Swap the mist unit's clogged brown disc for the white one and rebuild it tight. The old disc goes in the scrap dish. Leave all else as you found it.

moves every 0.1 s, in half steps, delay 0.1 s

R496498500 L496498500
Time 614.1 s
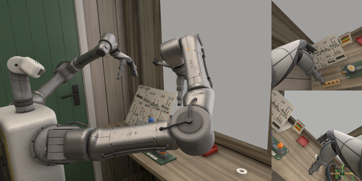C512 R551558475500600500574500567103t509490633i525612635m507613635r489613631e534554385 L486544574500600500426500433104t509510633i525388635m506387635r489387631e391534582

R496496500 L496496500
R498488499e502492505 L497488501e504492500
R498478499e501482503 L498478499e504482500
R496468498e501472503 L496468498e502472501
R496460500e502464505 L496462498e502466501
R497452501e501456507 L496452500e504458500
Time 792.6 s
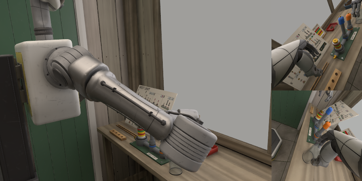C512 R536623479500600500479500598051t513516634i525583635m506584635r489543567e528555370 L476597579505600500400505496059t512487634i526412635m507412636r489456571e372589572

R498494499t501522496r500501497
R497476501t501522496r500501497
R492456502500496500500t501522496r500501497
R475448512500480500500t501522496
R458450523500464500500t501522496r500501498
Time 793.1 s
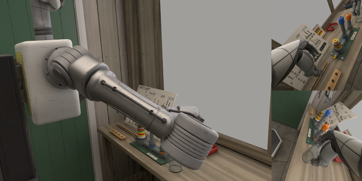C512 R536618479500600500478500597050t513516634i526583635m507583635r489545563e529552370 L476597579505600500400505496059t512487634i526412635m507412636r489456571e372589572

R443452538500448500500t501522496
R431452549499438502500t501522496r500502499
R427450556497436501500t501522496
R426448558499436502500t501522496
R428446561499434502500t500522496
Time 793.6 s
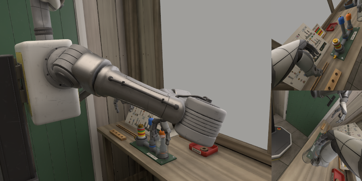C512 R521606489501600500436500577050t513516634i526582635m507583635r489547560e539546385 L476597579505600500400505496059t512487634i526412635m507412636r489456571e372589572

R433446566499434502500t500522496
R437446571499434502500t500522496
R442450573499434502500t500522496
R448452579500434500500t500522496
R454454582500434500500t500522496
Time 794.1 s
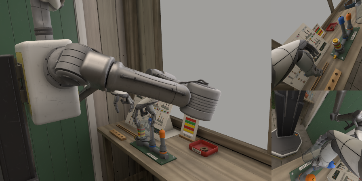C512 R504593507500600500404500527050t513516634i526582635m507583635r489547560e547543419 L476597579505600500400505496059t512487634i526412635m507412636r489456571e372589572

R463462582500436500500t500522496
R473468583500436500500t500522496
R483476586500436500500t500522496
R494486588500436500500t500522496
R505498587501438498500t500522496e434454630
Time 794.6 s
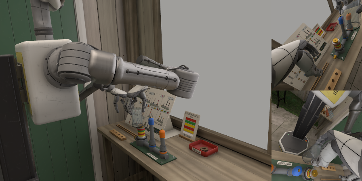C512 R496584530499600500406499467050t513516634i526582635m507583635r489547560e540535459 L476597579505600500400505496059t512487634i526412635m507412636r489456571e372589572

R517508582501442498500t500522496e430434621
R519514562501454498500t500522496e436438597
R515516540502468496500t500522496e449460566
R511520517502484496500t500522496m500489498e467480539
R507520504t500522496e483492518
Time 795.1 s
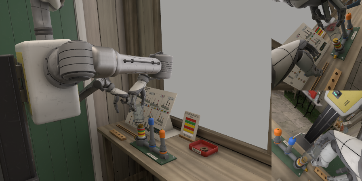C512 R499586549498600499431498428050t513516634i526582635m507583635r489547560e524522486 L476597579505600500400505496059t512487634i526412635m507412636r489456571e372589572

R504514497t500523496e493500510
Rt500522496
Rt500522496
R499496497501500498500t500522496
R499500497t500522496
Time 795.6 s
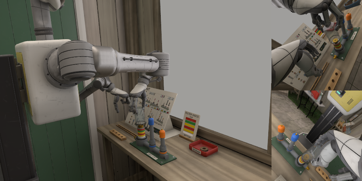C512 R500589550499600499433499426050t513516634i526582635m507583635r489547560e522521488 L476597579505600500400505496059t512487634i526412635m507412636r489456571e372589572

R500516496t499522496
R501534494t499522496
R501548494t499522496
R500554496t499523496
R499556497t499523496
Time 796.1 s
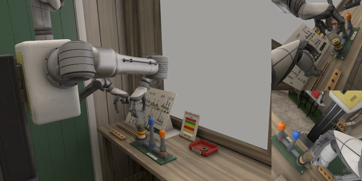C512 R500596550500600499433499426050t513516634i526582635m507583635r489547560e521526488 L476597579505600500400505496059t512487634i526412635m507412636r489456571e372589572

R499550497t499522496
R497538496t499522496e484516509
R499522497t499522496e487508507
R499514497t499523496
R499510497t499523496
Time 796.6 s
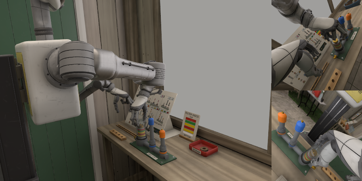C512 R500608550500600499433499426050t513516634i526582635m507583635r489547560e517532490 L476597579505600500400505496059t512487634i526412635m507412636r489456571e372589572

R500506496t499523496
Rt499522496
Rt499522496
Rt499522496
R498500499503508499500t499522496m500488497
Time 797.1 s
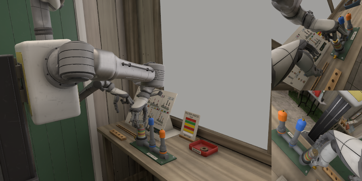C512 R500610550500600499433499426050t513516634i526583635m507583635r489547560e517533490 L476597579505600500400505496059t512487634i526412635m507412636r489456571e372589572

R498500499503548499500t499522496
R498500499503592499500t499522496e560510439
R500500500502614501500t499522496
R501500498502620501500t499522496e577512399
R503500499502620501500t499522496
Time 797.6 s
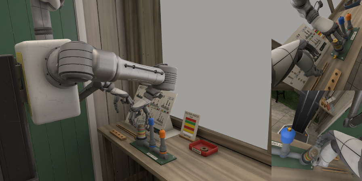C512 R500610550501600499401501484050t513516634i526583635m508583635r489547560e528535478 L476597579505600500400505496059t512487634i526412635m507412636r489456571e372589572

R503500499504618500500t499522496e563492400
R503500499504608500500t499522496
R503500499504596502500t499522496e533494434
R501502498504588502500t499522496e515542435
R501500498504588500500t499522496e497584435
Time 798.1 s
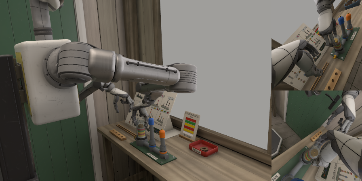C512 R500610550501600499431501573050t513516634i526582635m508583635r489547560e542533455 L476597579505600500400505496059t512487634i526412635m507412636r489456571e372589572

R499500497503592499500t499523496
R499500497503600499500t500523496
R499500497503610499500t500523496
R499500497503618499500t500523496
R499500497501620498500t500523496
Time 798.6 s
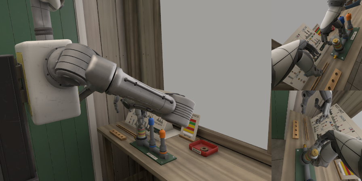C512 R500610550499600500516500599050t513516634i526582635m508583635r489547560e535559444 L476597579505600500400505496059t512487634i526412635m507412636r489456571e372589572

R499500497501620498500t500523496e411568564
R499500497499618497500t500521497i499490499m499490498e413546578
R499500497499584497500t500509499i499496499m500496499
R497500496499538497500t500499500i500501500m501500500
R497500496m500501500
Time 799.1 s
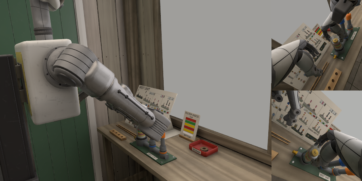C512 R500610550499600501588500548051t513515634i526583635m508583635r489547560e514577457 L476597579505600500400505496059t512487634i526412635m507412636r489456571e372589572

Rt500499500
Ri500501500m500501500
Rt500498500i500502500m500501500
Rt499496500i500504500m500504500
Rm500504500
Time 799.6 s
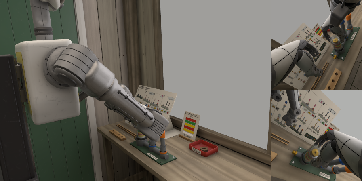C512 R500610550500600500589500546056t512513634i526585635m508586635r489547560e512577458 L476597579505600500400505496059t512487634i526412635m507412636r489456571e372589572

Rt500499500
Rt500501500i500502500r500498505
Rt500502500m499500500r500497507
R502498496i499501500r500497507
Rr500499506
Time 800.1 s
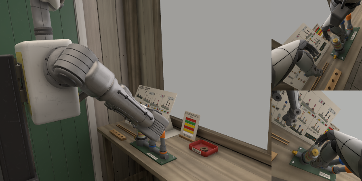C512 R500610550500600500589500546061t512512634i526589635m507589635r489544566e512577458 L476597579505600500400505496059t512487634i526412635m507412636r489456571e372589572

hold
Rr500500503
hold
Re493506501
Re462534495
Re429556493
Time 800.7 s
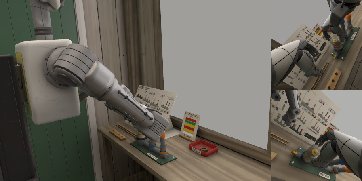C512 R501610550500600500589500546061t512512634i525589635m507589635r489543571e512578458 L476597579505600500400505496059t512487634i526412635m507412636r489456571e372589572

R497498496e410562495
Re403556498
Re401548503
Re397538506
Re417526507
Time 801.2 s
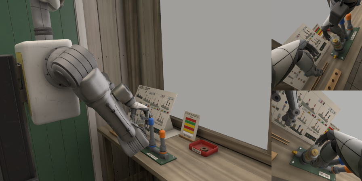C512 R500610550499600500588501547061t512512634i525589635m507589635r489543571e490592457 L476597579505600500400505496059t512487634i526412635m507412636r489456571e372589572

hold
hold
hold
R501498498501452498500e591484462
R500498500501404498500e658466431
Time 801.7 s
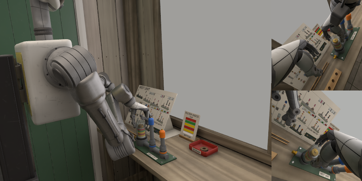C512 R500610550500600500589500546061t512512634i525589635m507589635r489543571e479596457 L476597579505600500400505496059t512487634i526412635m507412636r489456571e372589572

R504498493499384502500e674442426
R501498494498382504500e647430438
R497496496501380503500
R496494498501380503500
R499496497500382504500
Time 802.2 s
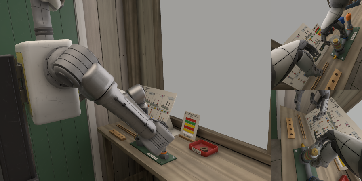C512 R501611550502600499509501600061t512512634i525589635m507589635r489543571e517581442 L476597579505600500400505496059t512487634i526412635m507412636r489456571e372589572

R502496496499382506500e579390531
R504494497500384504500
R501492498500382504500e518420580
R498492499500382504500e489440601
R496494498498382504500
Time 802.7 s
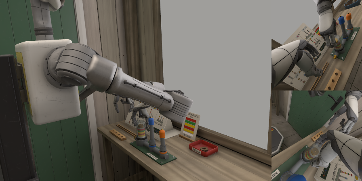C512 R501611550503600500416502554061t512512634i525589635m507589635r489543571e534556453 L476597579505600500400505496059t512487634i526412635m507412636r489456571e372589572

R496494498498382504500
R496494498497380501500
R496496498498382499500e430446617
R496496498498390499500t500502500i500498500m500498500e434434605
R499494497496430498500t501505500i500495500m500495500
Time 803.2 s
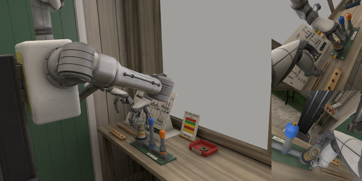C512 R500611550500600502413501451061t512512634i525589635m507589635r489543571e522543481 L476597579505600500400505496059t512487634i526412635m507412636r489456571e372589572

R500494496496472498500
Rt501505500i500495500m500495500
R500498496500508500500t500503500i500499500m500499500
R499498497501550498500t501512499i500496500m500495499r500500498e528502474
R499498497501594498500t501520497i499492499m500492498r500500497
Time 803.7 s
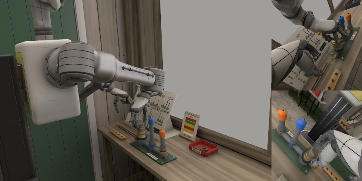C512 R500610550500600500431500427054t513515634i525585635m507585636r489543571e517538488 L476597579505600500400505496059t512487634i526412635m507412636r489456571e372589572

R502498496502614501500t501522496i499490498m500490497r500500497
R501498494501618503500t502523496i499488498m500488497r500500497e570528395
R501498494501620503500t501522496r500500497
R500498496504618502500t501522496r500500497
R500498496504614500500t501522496r500500497
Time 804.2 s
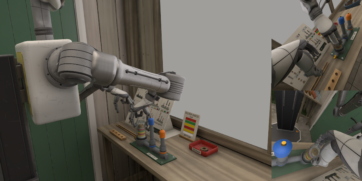C512 R501610550501600499401502517051t513518634i526585635m507585635r489544567e534542465 L476597579505600500400505496059t512487634i526412635m507412636r489456571e372589572

R500498496504608502500t501522496r500501497
R498498495504604502500t501522496r500501497
R496498495504604502500t501521496r500501497
R496498495504610500500t501521496r500501498e449614456
R496498498504614500500t501522496
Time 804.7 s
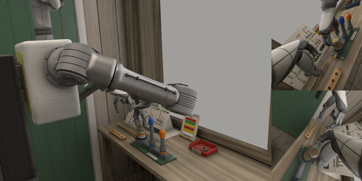C512 R501611550500600498460502592050t513518634i526584635m507585635r489545562e538553445 L476597579505600500400505496059t512487634i526412635m507412636r489456571e372589572

R496498498503618499500t501522496r500502499
R496498498501620498500t501522496
R497498501502620496500t501522496
R497498501502618496500t502522496e396552576
R498498499501592498500t501512499i499495500m500495499
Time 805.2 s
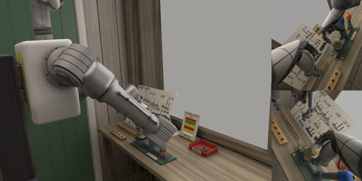C512 R501611550499600500562501578050t513517634i526584635m507584635r489547560e515580448 L476597579505600500400505496059t512487634i526412635m507412636r489456571e372589572

R498498499499546497500t500501500i500501500m500501500
Rt500501500
R499498497499502497500t500501500i500501500m500501500
R499498497501476498500t500501500i500501500m500501500
R498498499501428498500t500500499i500502500m500502500e569474453
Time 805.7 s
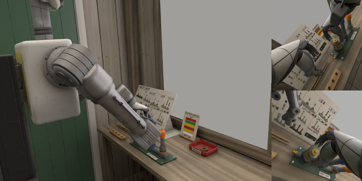C512 R501611550500600500589500546054t513515634i526585635m507585635r489547560e504584457 L476597579505600500400505496059t512487634i526412635m507412636r489456571e372589572

R501498498500394500500t500497500i500504500m500504500
R503496495500384500500m500503500e605436436
R500496496501382503500t500497500i500502500
R499496497501380503500t500499500r500498504
R499494497503384504500r500497507
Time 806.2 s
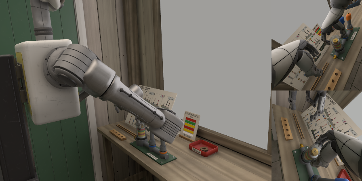C512 R500611550502600499520501598061t512512634i526589635m507589635r489547560e526571444 L476597579505600500400505496059t512487634i526412635m507412636r489456571e372589572

R501494498502390505500t500501500r500497507
R502494496500398504500r500499506
R504494497500400504500r500500504e518412564
R501494498500398504500r500500503
R497492501498390504500
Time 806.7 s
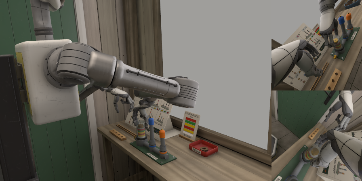C512 R501611550502600500429502570061t512512634i526589635m507589635r489544570e541543451 L476597579505600500400505496059t512487634i526412635m507412636r489456571e372589572

R496492500499384502500
R494494499499382502500
R495496497497382501500
R496496498496380500500e412476614
R496496498496386498500t500502500i499498500m500499500
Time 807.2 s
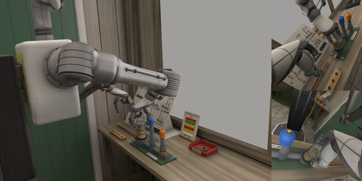C512 R501611550500600502404501473061t512512634i526589635m507589635r489543571e528539476 L476597579505600500400505496059t512487634i526412635m507412636r489456571e372589572

R496494498498424499500t501505500i499495500m500495500
R498496495498470499500i500495500
Rt501505500i500495500m500495500
R500498496498506499500t500502500i500499500m500499500
R499498497498544499500t501511499i499496500m500496499r500500498e519502481
